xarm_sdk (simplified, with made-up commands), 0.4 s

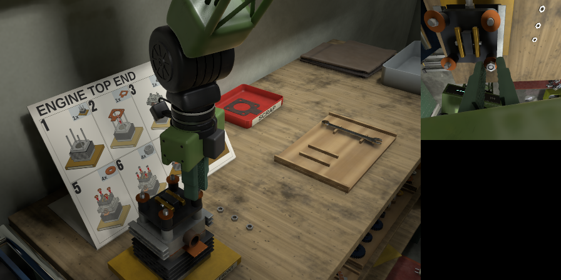R 551 75 172, 0 0 -100, 56 -83 0, 19. Base. Camera 66 285 614, 76 -37 -54, -44 -90 -1
arm.set_servo_cartesian([551.4, 74.9, 171.6, -179.9, 0.0, 34.0])
arm.set_gripper_position(156)
base.move(0.0, 0.0, 0.0)

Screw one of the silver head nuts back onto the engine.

arm.set_servo_cartesian([551.5, 74.9, 171.7, -179.9, 0.0, 71.7])
